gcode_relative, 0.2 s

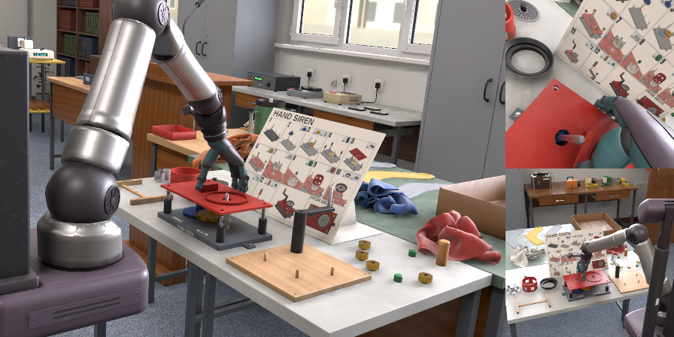R 526 278 84, -26 1 -97, 97 -2 -26, 96, tips 15 -1 125, 21 113 119, 4 111 123, -13 114 117, -28 105 102. Base. Camera -333 -917 489, 61 75 -23, 78 -62 8

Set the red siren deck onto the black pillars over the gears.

G91 G1 X0.2 Y0.3 Z-4.9 A0.0 B0.0 C0.0 S83.2
